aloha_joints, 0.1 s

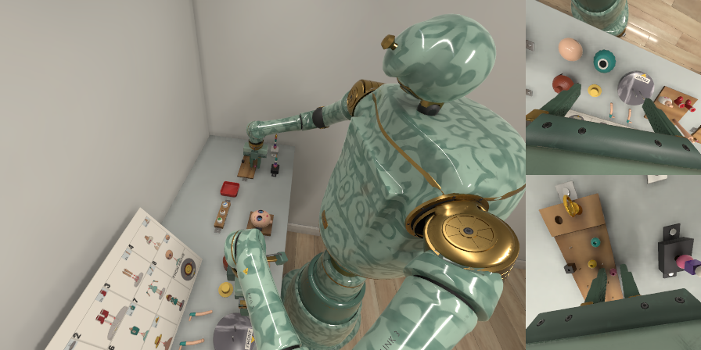R joints 9 50 -17 84 80 -95 -47, 365 -466 872, 0 0 -100, -99 14 0, 25. L joints 64 44 -83 115 100 -106 104, 371 178 1006, -1 0 -100, 0 100 0, 110. Torso joints 473. Base. Camera 359 430 1675, -3 -72 -70, -100 -1 5
[1.113, 0.770, -1.444, 2.006, 1.746, -1.845, 1.808, 1.00, 0.151, 0.874, -0.301, 1.465, 1.389, -1.658, -0.824, 0.23, 0.473, 0.000, 0.000, 0.000]

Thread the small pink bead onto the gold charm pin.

[1.113, 0.769, -1.445, 2.006, 1.746, -1.845, 1.808, 1.00, 0.153, 0.874, -0.301, 1.465, 1.391, -1.661, -0.823, 0.00, 0.473, 0.000, 0.000, 0.000]
